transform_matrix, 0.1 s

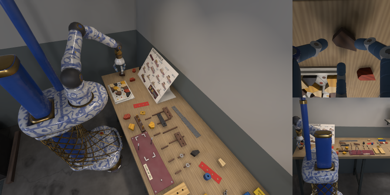R 432 344 60, -1 -1 -100, 86 -52 0, 52, tips 0 -34 146, 30 17 147, -29 17 147. Base. Camera 167 -702 842, 32 60 -74, 90 -43 4
matrix: 0.518 0.855 -0.007 0.432 0.855 -0.518 -0.011 0.344 -0.013 -0.001 -1.000 0.060; gripper: 0.052; thumb: 0.000 -0.034 0.146; index: 0.030 0.017 0.147; middle: -0.029 0.017 0.147
base: 0.000 0.000 0.000

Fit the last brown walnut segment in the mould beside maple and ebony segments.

matrix: 0.536 0.844 0.000 0.433 0.844 -0.536 -0.005 0.352 -0.004 0.002 -1.000 0.048; index: 0.030 0.017 0.146; middle: -0.029 0.016 0.147
